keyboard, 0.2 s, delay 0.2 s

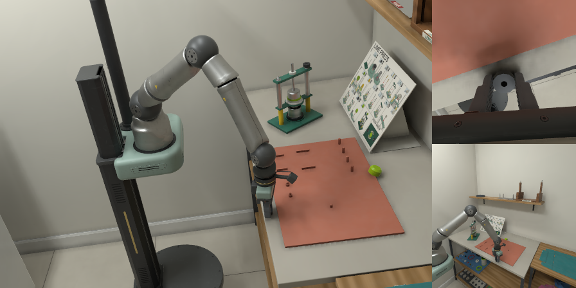R 33 1069 1230, 0 100 0, -22 0 -98, 29. Base. Camera 1086, -7 54 84, 99 13 0

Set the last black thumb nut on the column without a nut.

> d1 r21 w2 q1 x7
